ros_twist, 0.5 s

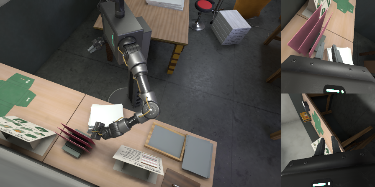R 259 -299 207, 87 0 -50, -50 0 -87, 22. L 472 484 255, 54 -56 -63, -59 -78 19, 25. Base. Camera 387 936 1386, -28 -44 -85, -91 41 8

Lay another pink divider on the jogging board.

right_twist: {linear: {x: 0.000, y: 0.000, z: 0.000}, angular: {x: 0.00, y: 0.00, z: 0.00}}
right_gripper: {position: 0.022}
left_twist: {linear: {x: -0.015, y: 0.141, z: -0.010}, angular: {x: 0.29, y: -0.09, z: -0.42}}
left_gripper: {position: 0.025}
cmd_vel: {linear: {x: 0.000, y: 0.000}, angular: {z: 0.000}}
